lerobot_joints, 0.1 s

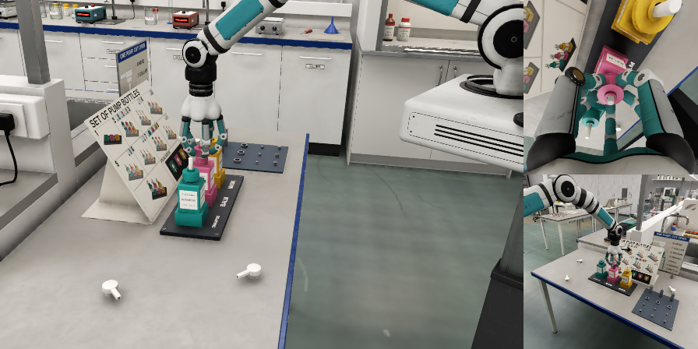R joints -18 62 68 0 50 -166, 694 208 156, 0 0 -100, -100 -6 0, 36, tips 0 -26 146, 24 -8 146, 15 21 146, -16 21 146, -25 -8 146. Torso joints 868. Base. Camera -166 1035 633, 56 -71 -42, -77 -63 4
{"j1.pos": -18.0, "j2.pos": 62.1, "j3.pos": 67.9, "j4.pos": 0.3, "j5.pos": 49.9, "j6.pos": -165.7, "grip.pos": 23, "thumb_x.pos": 0.0, "thumb_y.pos": -25.7, "thumb_z.pos": 145.6, "index_x.pos": 24.2, "index_y.pos": -7.7, "index_z.pos": 146.2, "middle_x.pos": 15.0, "middle_y.pos": 20.9, "middle_z.pos": 145.8, "ring_x.pos": -15.7, "ring_y.pos": 20.8, "ring_z.pos": 146.0, "little_x.pos": -24.7, "little_y.pos": -8.2, "little_z.pos": 146.0, "t1.pos": 868.4, "forward.pos": 0.0, "left.pos": 0.0, "turn_left.pos": 0.0}

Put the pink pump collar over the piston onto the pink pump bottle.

{"j1.pos": -18.1, "j2.pos": 62.9, "j3.pos": 67.7, "j4.pos": 0.3, "j5.pos": 49.3, "j6.pos": -165.6, "grip.pos": 13, "thumb_x.pos": 0.0, "thumb_y.pos": -18.4, "thumb_z.pos": 142.5, "index_x.pos": 12.7, "index_y.pos": -2.8, "index_z.pos": 140.9, "middle_x.pos": 8.6, "middle_y.pos": 10.9, "middle_z.pos": 140.6, "ring_x.pos": -8.5, "ring_y.pos": 10.7, "ring_z.pos": 140.8, "little_x.pos": -13.6, "little_y.pos": -4.1, "little_z.pos": 140.9, "t1.pos": 868.5, "forward.pos": -0.1, "left.pos": 0.0, "turn_left.pos": 0.0}
